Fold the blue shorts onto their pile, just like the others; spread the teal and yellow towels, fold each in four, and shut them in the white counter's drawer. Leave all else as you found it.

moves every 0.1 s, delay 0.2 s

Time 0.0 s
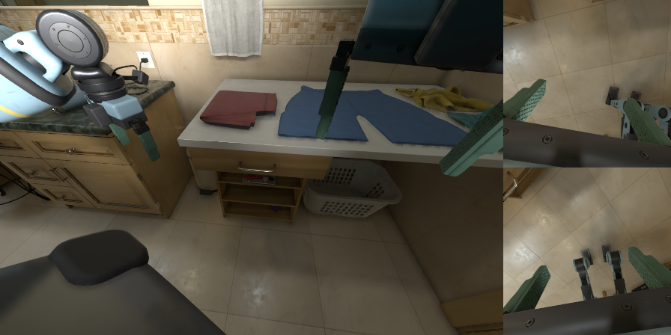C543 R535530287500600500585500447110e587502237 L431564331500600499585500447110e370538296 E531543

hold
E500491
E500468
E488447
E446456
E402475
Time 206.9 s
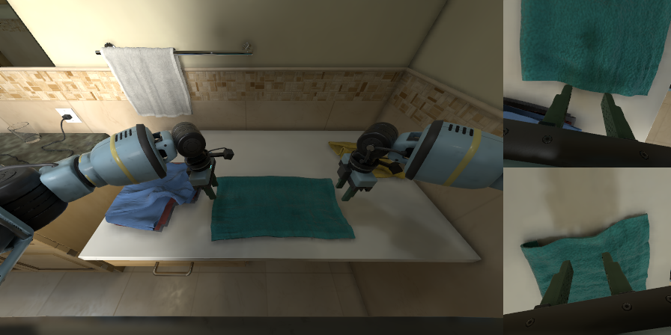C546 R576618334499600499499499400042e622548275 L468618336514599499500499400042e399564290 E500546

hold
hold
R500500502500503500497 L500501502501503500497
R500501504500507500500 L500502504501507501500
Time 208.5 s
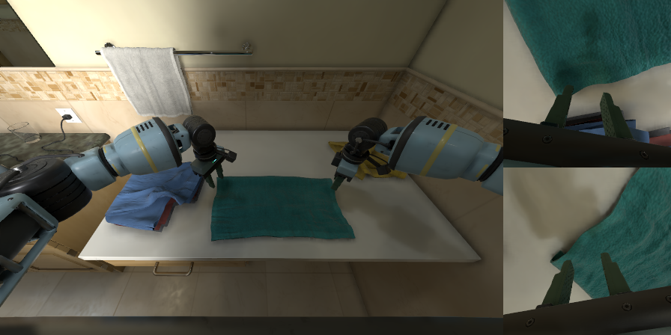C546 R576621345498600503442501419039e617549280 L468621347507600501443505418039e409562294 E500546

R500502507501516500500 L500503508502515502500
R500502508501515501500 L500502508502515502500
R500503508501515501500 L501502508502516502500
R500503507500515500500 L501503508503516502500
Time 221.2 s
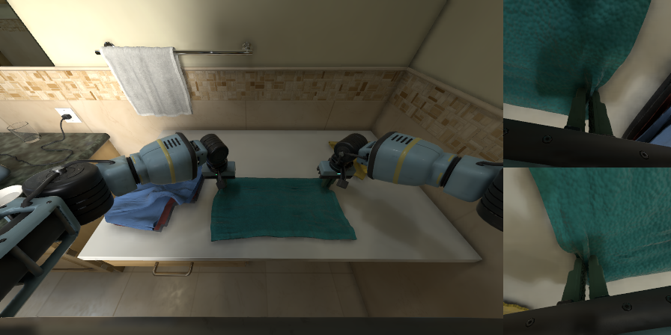C546 R575636354500599514400500500007e613556282 L471635354501599516400501500006e414565295 E500546

R503484502516500500500 L497485502515499501500
R503486502516501500500 L497486502515499501500
R502486502516501499500 L497486502516500501500
R502487501516501499500 L498488502516500501500
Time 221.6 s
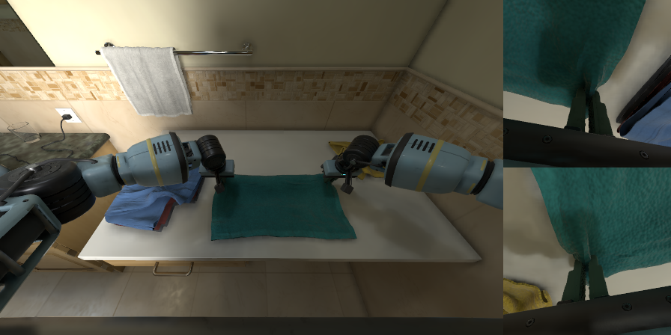C546 R575628355500593537400500499007e621554276 L471628355500593537400500500006e407563293 E500546

R502487501516500500500 L497489502516500501500
R503488502516500500500e511501487 L498489501516500501500
R503490502516501500500 L498490501516499501500
R502491501516501500500 L497492502516499501500
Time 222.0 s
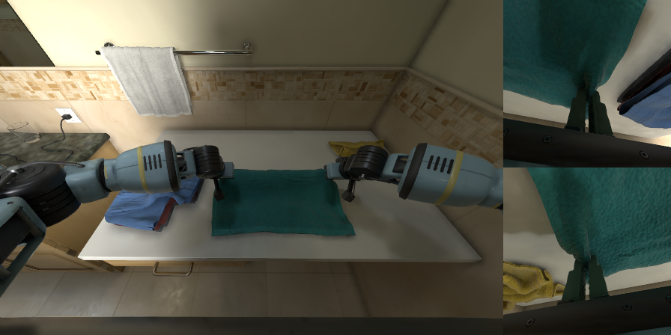C546 R575622355499582558400500499007e626554270 L471622355500582557400500501006e402563291 E500546

R502493501515501499500 L497493502515500501500
R502494501513501499500 L497495501513500501500
R502497501510500500500 L498497500510499501500e498503498
R503498501
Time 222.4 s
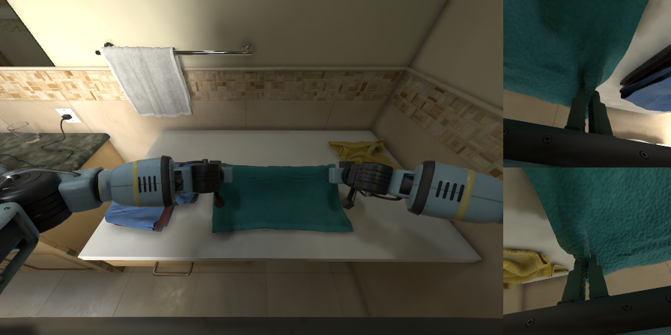C546 R575619356500567574400500500007e629558265 L471619356501567574400500501006e400566290 E500546

R503499500502501500500
hold
hold
hold
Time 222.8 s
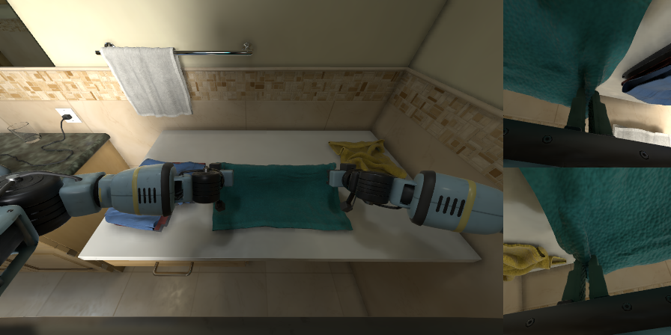C546 R575619356499562579400500499007e630559264 L471619356500562578400500500006e400566290 E500546

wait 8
R502495499 L498495499501500500500
R502489498501501499500 L499490498
R501482496502501499500 L499483496502499500500
R500479494502501500500 L500479494502499501500
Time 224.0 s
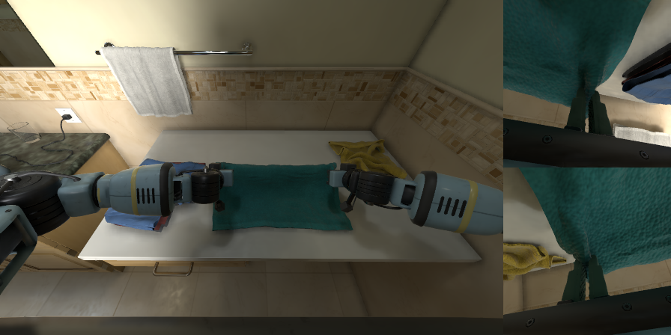C546 R575617355500561579400500499007e630558264 L472617355501562579400500501006e400565290 E500546

R499477493502501500500e505489495 L501477494502499501500
R499476494502501499500 L501477494502499500490
R498476494502500499500 L501477494503499500500
R498478493502500500500 L501478493
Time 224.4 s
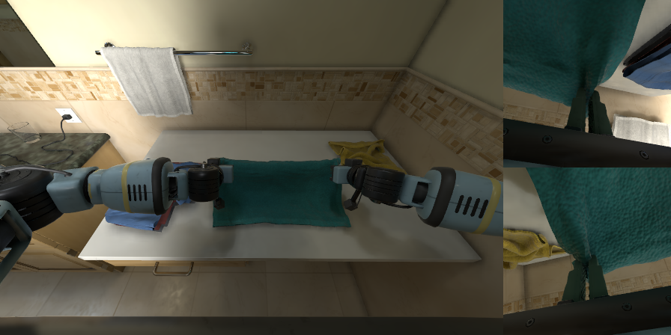C546 R574607353500559581400500500006e632555262 L472607353500559581400500500004e399562290 E500546

R499477493502501500500 L503477493502500500500
R498478493502501500500 L503478493502500500500
R497482495502500500500 L502483495502500500500
R498487497 L501488497
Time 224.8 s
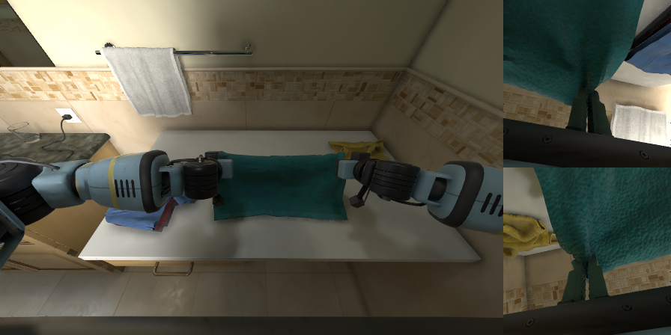C546 R573597349501557582400500501006e634552260 L473598350499557582400500500004e398558291 E500546

R500494498 L501494498
hold
R500500500
L500500500
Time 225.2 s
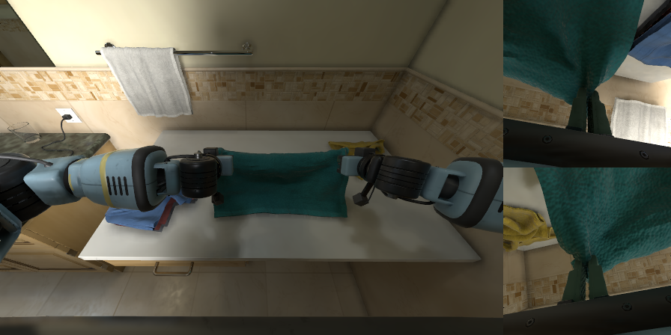C546 R573594348501556583400500501006e634551259 L473594349500556583400500500004e398557291 E500546

hold
hold
hold
hold
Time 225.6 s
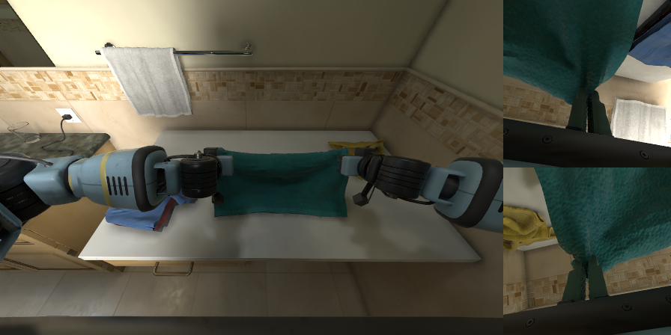C546 R573594348501556583400500501006e634551259 L473594349500556583400500500004e398557291 E500546

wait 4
R500503503 L500503503
R500507507 L500506507
R500511511e495501508 L499510511
R501512514499500500500 L499513514499500500500
R500513515 L499514515
R500514514 L499513515499500500500
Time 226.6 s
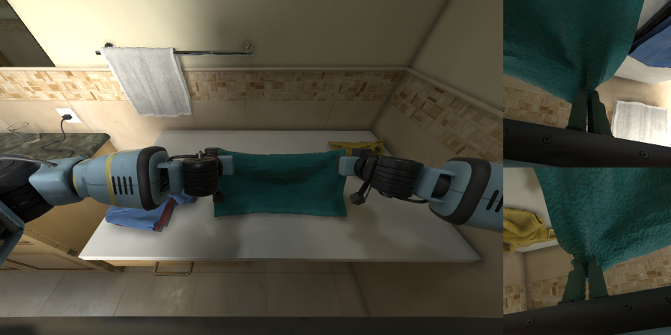C546 R573597352501556583400501501006e633552262 L473598352500556583400500500004e399559291 E500546

R501514515499500500500 L499513514499500500500
R501513515 L500513514499501500500e504501502
R500513515499500500500 L500513515499501500500
R500513516 L500513516499500500500
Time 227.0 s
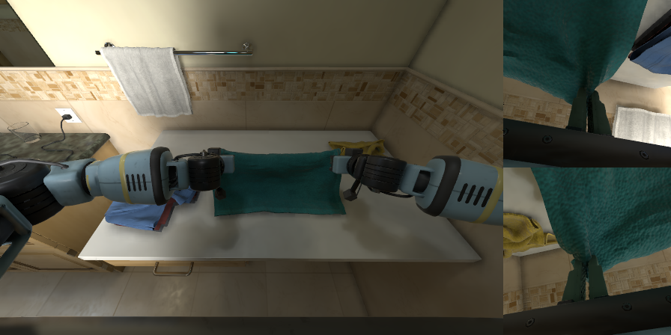C546 R573603359501558582400500501006e630555266 L473603359500557582400500500004e401560291 E500546

R500512517499500500500 L499513516499500500500
R501512518e491501511 L499512518499500500500
R501511519499500500500 L500511519499500500500
R500511520 L500511520499500500500
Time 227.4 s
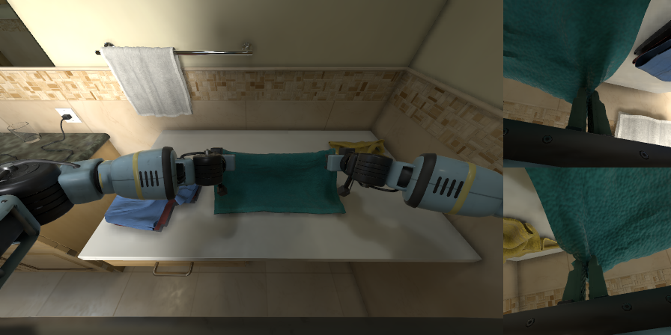C546 R573609366501559581400500501006e626556270 L473609366500559581400500500004e404562292 E500546

R500512519499500501500 L499511519499500500500
R500512517499500500500 L499512517499500500500
R501513512498500500500 L500513512498500500500
R500514507498500500500 L500515506
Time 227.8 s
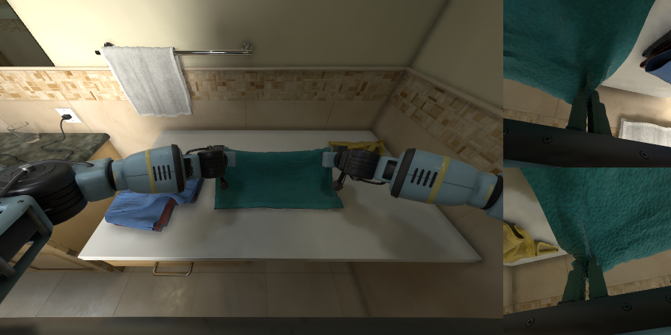C546 R574614374500560580400500500006e621558275 L473614374500560580400500500004e408564294 E500546

R500516500497500500500 L499516499498500500500
R500517493496500500500 L500517493496500500500
R500515486497500500500e503501497 L500515487496500500500
R501512483498500500500 L500512483497500500500
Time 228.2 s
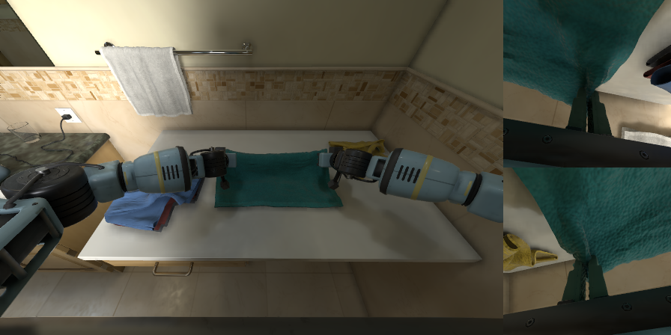C546 R573621376500563577400500500006e619561277 L473621376500563578400500500004e410567294 E500546

R501510482498500500500 L500511481498500500500
R500512481497500500500 L500512482497500500500
R500514483495500500500 L500514483495500500500
R500516485492500500500 L500515485493500500500
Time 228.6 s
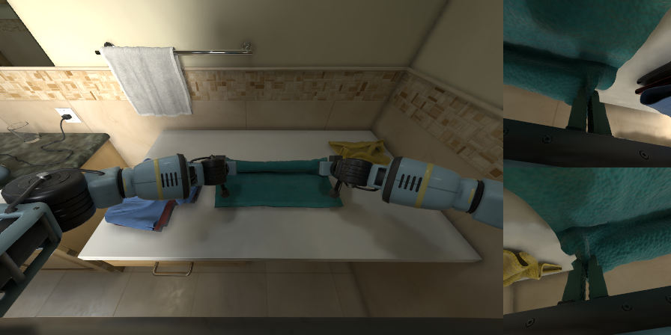C546 R574626369500566575400500500006e621562274 L473626369500566575400500500004e408569292 E500546

R500514489493500500500 L500514489493500500500
R500509493495500500500 L500510493494500500500
R500505496 L500506496
hold
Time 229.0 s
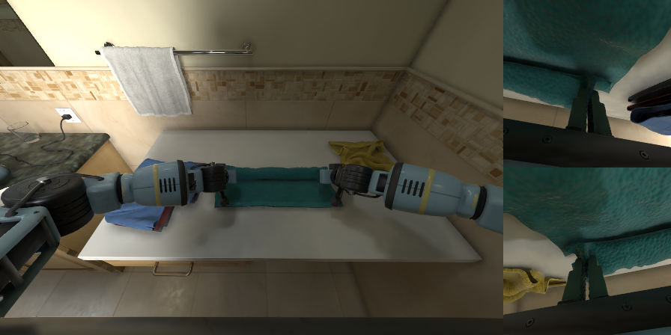C546 R574632363500573569400500500006e622562273 L473632363500573568400500500004e407570292 E500546

R500501499
hold
R500500500500500500518 L500500500500500500520
R502499501 L498499500
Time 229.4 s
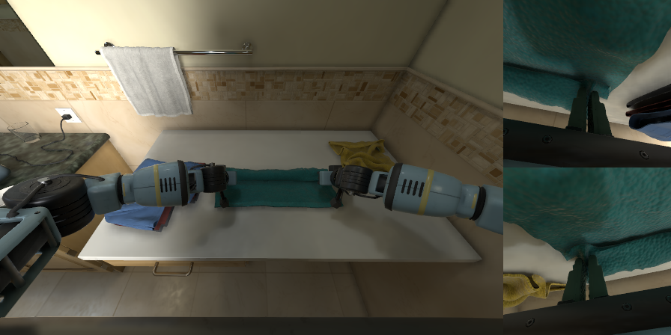C546 R574633362500574568400500500006e622562273 L473633362500574567400500500004e407570292 E500546

R504498501500500500532 L496499500500500500538
R505497500 L495497500
R505496499 L495495500
R505494499 L495493499
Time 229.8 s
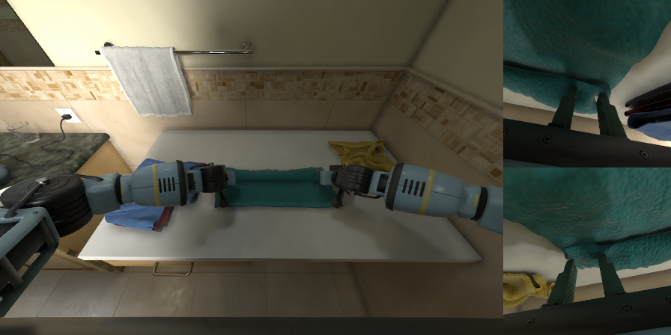C546 R575632362500574567400500500045e622562273 L472633362500574567400500500043e406570291 E500546

R505493498e503492498 L495493498
R503494498e503493498 L497494498
R501495499 L498495499
hold
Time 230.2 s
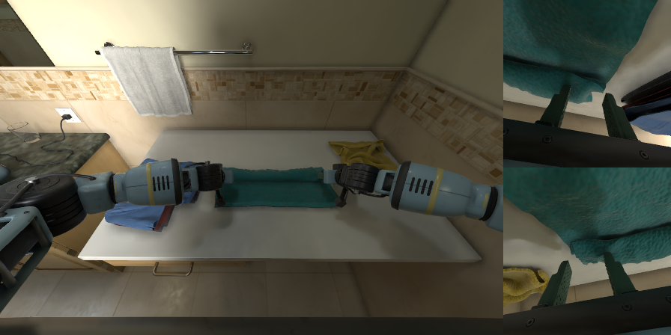C546 R577630362500574568400500500046e624559272 L469630362500574567400500500046e404569291 E500546

hold
hold
R501491495497500499500 L501491496497500500500
R501482490494500499494 L501483491494500500494
